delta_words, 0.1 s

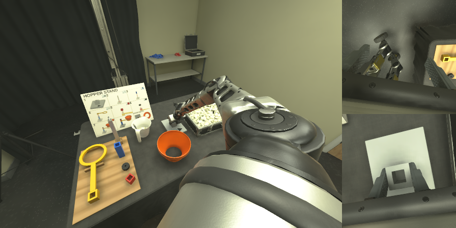R 17 573 637, -22 87 44, 89 -1 46, 40. L -375 310 -146, 0 100 0, -20 0 98, 110. Base. Camera 616, 0 61 79, 100 0 0

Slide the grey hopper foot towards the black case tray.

R right 19 up 13 near 6 tipaway 1 tipleft 1 close 10 L near 3 tipaway 0 B500500500
